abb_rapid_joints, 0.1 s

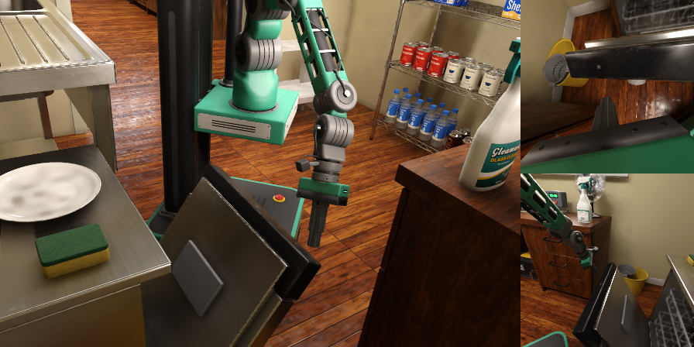R joints 50 14 44 85 18 14 -119, 328 -479 555, 1 -48 -88, -87 43 -24, 0. Torso joints 262. Camera 333 -1301 1198, -15 85 -50, 97 22 8
MoveAbsJ [49.8,14.2,43.9,84.6,18.3,13.7,-118.8], vmax, fine, tool0;
g_MoveTo 0.0;
Set_torso [262.5];

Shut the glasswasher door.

MoveAbsJ [50.9,15.9,43.3,83.0,17.2,15.2,-119.0], vmax, fine, tool0;
